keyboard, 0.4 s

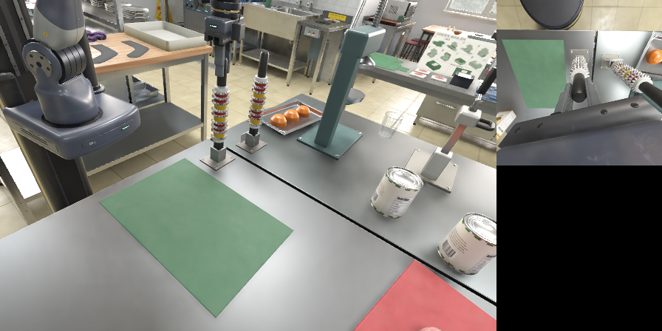R -40 228 685, 0 100 0, 37 0 93, 24. Base. Camera 512, 7 61 79, 99 -11 0

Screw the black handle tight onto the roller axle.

> s1 i1 e45 x4
